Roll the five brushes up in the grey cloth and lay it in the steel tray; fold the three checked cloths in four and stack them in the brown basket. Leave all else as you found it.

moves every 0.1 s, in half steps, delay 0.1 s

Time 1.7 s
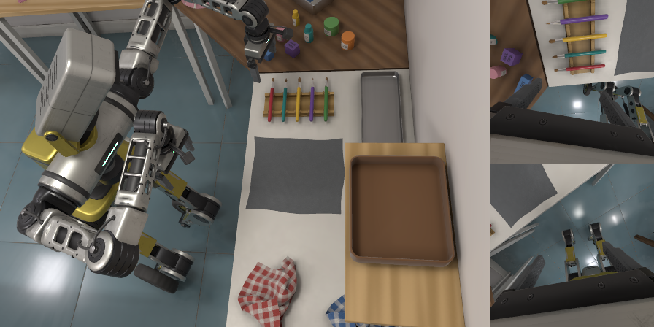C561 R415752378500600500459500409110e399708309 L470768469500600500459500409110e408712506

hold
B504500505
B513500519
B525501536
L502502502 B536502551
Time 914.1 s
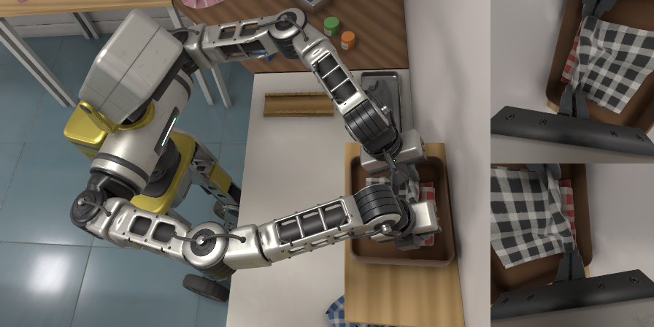C561 R553722316548587505587452500002e457688303 L553722346548587488412548500004e496683418

R504508500 L504506500
hold
L500500500
hold
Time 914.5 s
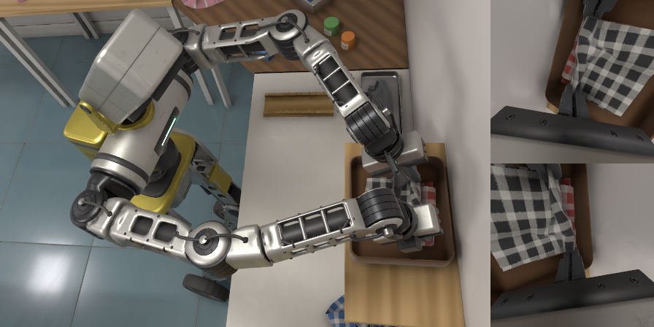C561 R554723316548587506587452501002e457689303 L554723346548587488413548499004e496684418

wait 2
R502502499 L500502500
R501504497 L499504498
R501508497 L501508497
R500508496500500500510 L503508496502500499510
R504506498500500500508 L505504497500500500509
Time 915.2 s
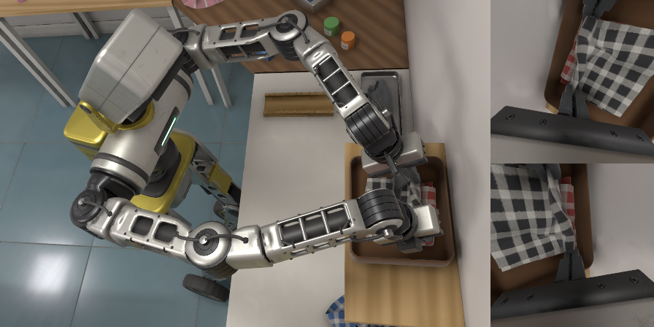C561 R554724315548587506587452501002e457690303 L554724346548587488412548499004e497684417

R506500499500500500516 L508500498500500500513
R509498500 L509496500
R509496500500500500519 L511494499500500500513
R509494500 L509492500
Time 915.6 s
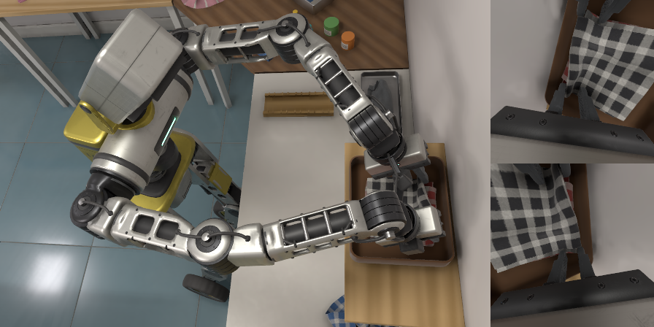C561 R555724315548587506587452501021e458690305 L555724346548587488412548499025e496685416

R504490500 L507490501
R500484500 L501484502e496488500
R495480498 L494478501e495482503
R490476498 L490476503
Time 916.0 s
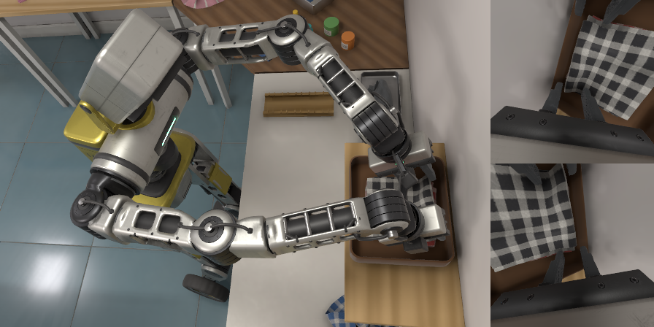C561 R556722315548587506588452501031e459689309 L557722346548587488412548499037e496684415

R486474496 L488476504
R486472499 L487472505
R483468498 L482468505
R479460500e485472481 L480460506
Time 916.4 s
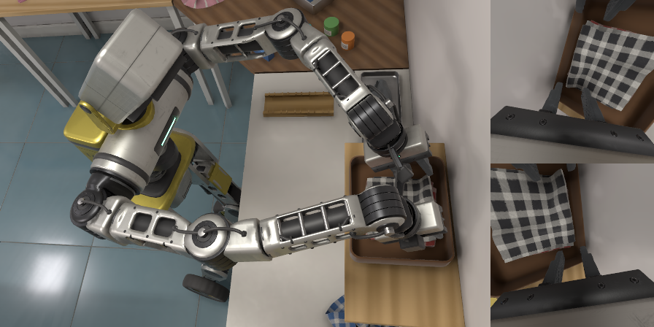C561 R554717314548587506588452500031e457686305 L554716346548587488412548499037e495680417

R476456497 L478456505
R476454497 L476454506
R478456498 L478456505
R483464498 L482466505
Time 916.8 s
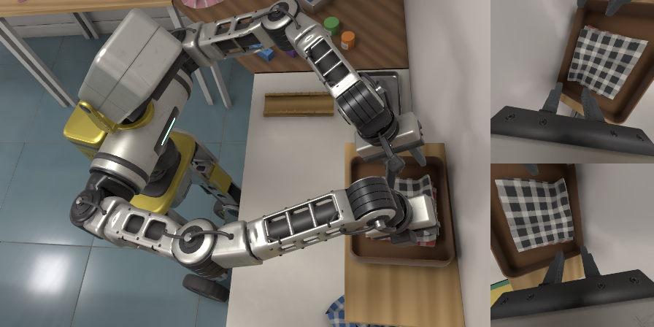C561 R549707314549587506587451500031e454680301 L549707348548587488413549499037e494675418

R487476498 L488478504
R495490498 L496488500
hold
R501500502 L500500500
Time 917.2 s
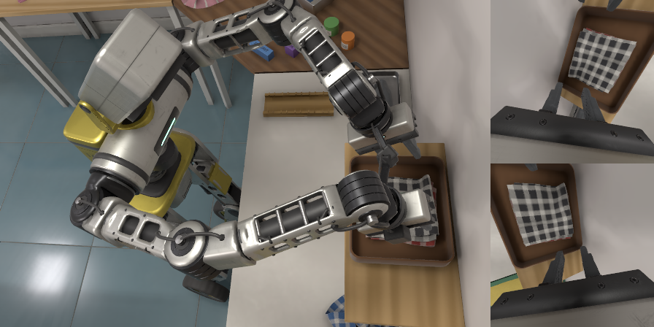C561 R546702313548587506587452500031e452678300 L546702348548587488412548499037e493673419

hold
hold
hold
R491500500498498501500 L492500502501500502500
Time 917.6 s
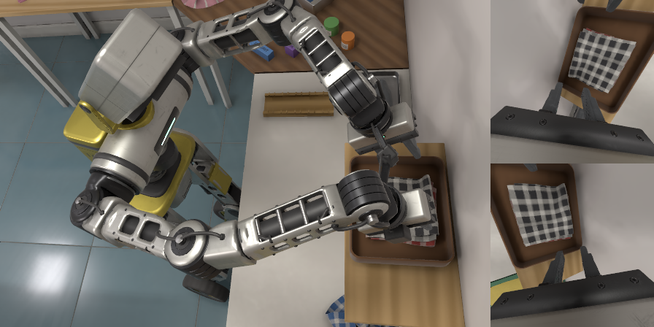C561 R546702314548587506587452500031e452678300 L546702348548587488412548499037e493673419

R479498500499498503500 L481498503500500504500
R463496499499496507500 L465496507499502507500
R449494502500492509500 L449496511500502509500e498488526
R432492504499490512500e466486457 L434494517499502512500e497484533
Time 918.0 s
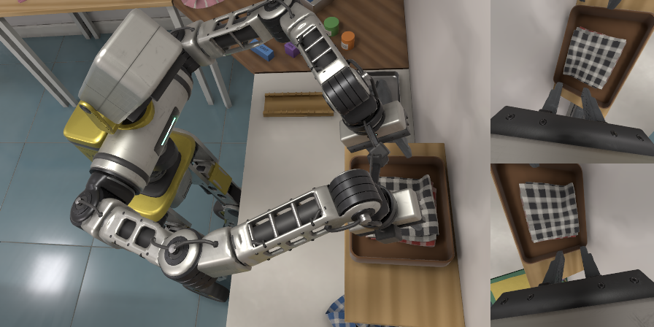C561 R540701314545589506589455503031e450677296 L541701349545589488411545500037e493672421

R418492503499488514503e461484455 L422492519499502514497e498486535
R412496504498486517500e461490455 L415494518498504517500e500490534
R409504503497486520500e462496459 L415500518498504517500e500494534
R409512503495484521500e464500462 L420508520497504515500
